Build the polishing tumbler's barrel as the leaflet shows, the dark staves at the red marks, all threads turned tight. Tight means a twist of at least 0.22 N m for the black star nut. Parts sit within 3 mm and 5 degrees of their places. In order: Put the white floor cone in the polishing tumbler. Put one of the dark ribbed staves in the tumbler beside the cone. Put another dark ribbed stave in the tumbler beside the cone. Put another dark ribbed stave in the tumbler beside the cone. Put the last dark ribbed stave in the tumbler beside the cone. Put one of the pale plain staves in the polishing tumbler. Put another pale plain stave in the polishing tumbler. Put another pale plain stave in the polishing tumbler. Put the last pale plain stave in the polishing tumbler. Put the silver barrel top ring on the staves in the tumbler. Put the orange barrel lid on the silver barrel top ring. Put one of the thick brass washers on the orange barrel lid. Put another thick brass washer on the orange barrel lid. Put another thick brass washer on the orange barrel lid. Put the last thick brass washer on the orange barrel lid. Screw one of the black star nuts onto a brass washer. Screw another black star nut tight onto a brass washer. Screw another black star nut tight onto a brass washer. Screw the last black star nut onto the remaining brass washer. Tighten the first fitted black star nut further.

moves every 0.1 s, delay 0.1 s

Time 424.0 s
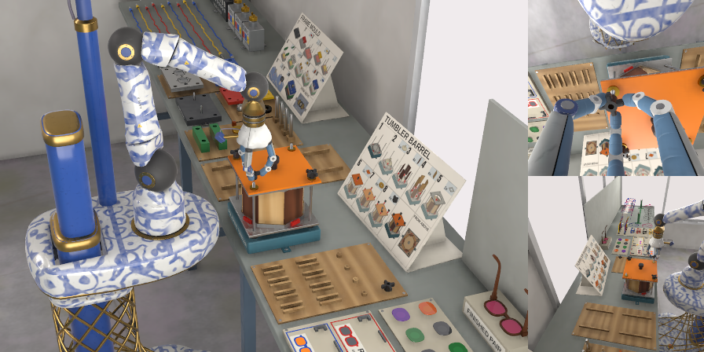C532 R499773700500600500531500595024t500479647i516510646m482510646e423683696

hold
hold
R500503501499500500500
R500506502498500501500
R500507502
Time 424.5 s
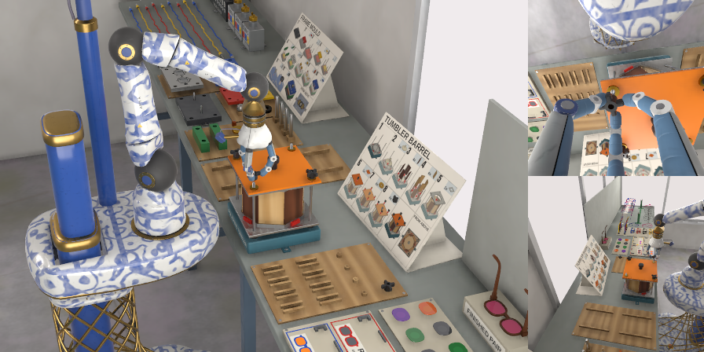C532 R499774700500600499531501595024t500479647i516510646m482510646e423683696

R500507501499500500500
R499507501i484485489
R500507501
R500508500500503500500t500520490i481484487m518487489
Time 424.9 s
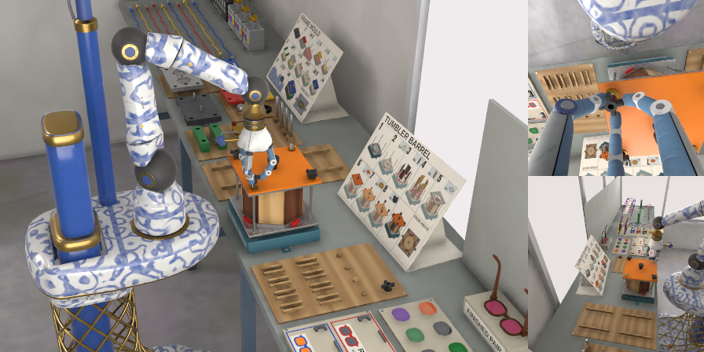C532 R499777700499600497531503595024t500478647i516509646m482509646e425682696

R500506500500507500500t500523488i478484485m521485486
R501503500500515500500t500525487i476482483m523484484e503500504
R501502500500523500500
R501502500500527500500
